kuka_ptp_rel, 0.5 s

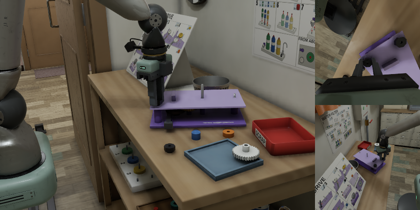R joints 21 8 12 116 -2 56 47, 443 -67 880, 0 0 -100, 81 58 0, 25. Torso joints 354. Base. Camera 128 -935 1214, 32 88 -35, 93 -36 -5

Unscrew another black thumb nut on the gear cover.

PTP_REL {A1 8.42, A2 0.35, A3 9.21, A4 0.08, A5 -1.81, A6 0.09, A7 -62.22}
GRIP(0.0)
